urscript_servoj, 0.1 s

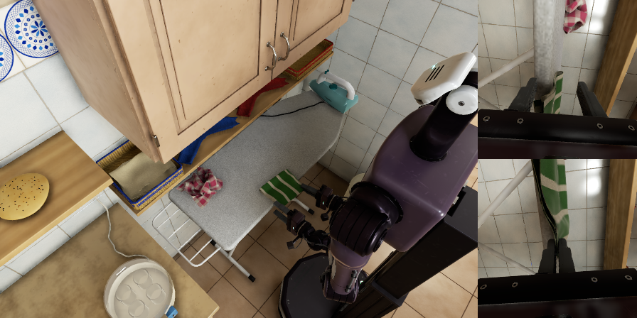R joints -14 14 -59 63 62 23 -53, 358 -105 886, 99 9 -10, 10 0 99, 4. L joints -10 6 -61 58 65 20 -56, 379 56 893, 99 -5 -10, 10 -1 99, 60. Torso joints 945. Base. Camera 51 623 2140, 40 -42 -81, -74 -67 -2
servoj([-0.2471, 0.2478, -1.0287, 1.1070, 1.0887, 0.4037, -0.9250]) # right
rq_move(246) # right
servoj([-0.1787, 0.1087, -1.0670, 1.0174, 1.1337, 0.3503, -0.9752]) # left
rq_move(117) # left
set_torso([0.945])
set_base([0.000, 0.000, 0.0000])

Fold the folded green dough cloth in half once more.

servoj([-0.2469, 0.2474, -1.0287, 1.1061, 1.0891, 0.4048, -0.9250]) # right
rq_move(255) # right
servoj([-0.1582, 0.0551, -1.0438, 0.9232, 1.1275, 0.3849, -0.9482]) # left
rq_move(107) # left
set_base([0.000, 0.000, 0.0001])
